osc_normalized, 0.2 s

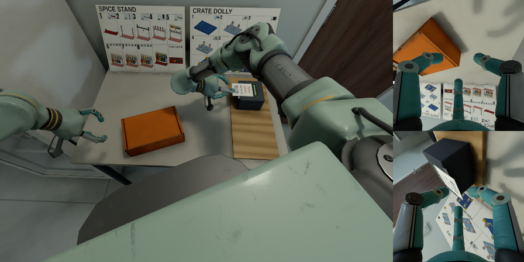R 530 -358 105, 0 -87 -50, 86 25 -44, 40, tips 0 -28 147, 24 14 146, -24 14 147. L 503 185 145, 22 -33 -92, 17 94 -30, 61, tips 0 38 147, 34 -20 146, -33 -19 146. Base. Head -23 60. Camera 88 -24 674, 45 -19 -87, -38 -92 0

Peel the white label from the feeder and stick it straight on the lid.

[0.002, -0.076, -0.025, 0.000, 0.000, 0.000, 0.44, 0.000, 0.000, 0.000, 0.000, 0.000, 0.000, 0.000, 0.000, 0.000, 0.000, 0.000, 0.000, 0.000, 0.000, 0.000, 0.14, 0.000, 0.000, 0.000, 0.000, 0.000, 0.000, 0.000, 0.000, 0.000, 0.000, 0.000, 0.000, 0.000, 0.000]
